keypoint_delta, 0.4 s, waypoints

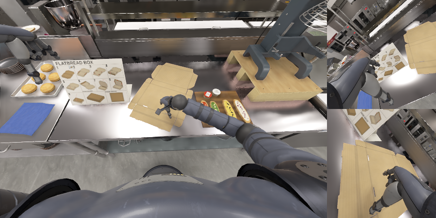R 13 602 386, 2 100 1, -49 0 87, 72, tips 15 -12 123, 15 106 124, 6 44 74, -10 40 66, -21 39 60. L -362 220 300, 0 100 0, 7 0 -100, 72, tips 15 12 123, 15 -105 124, 6 -44 75, -10 -40 66, -21 -39 60. Base. Head -4 57. Camera 676, 0 84 55, 100 0 0

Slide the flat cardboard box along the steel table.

R518507492488479452525512455t500500500i500500500m500500500r500501501l501500500 L500500500500500505500500496t500500500i500500500m500501500r500500500l500500500 B500500500
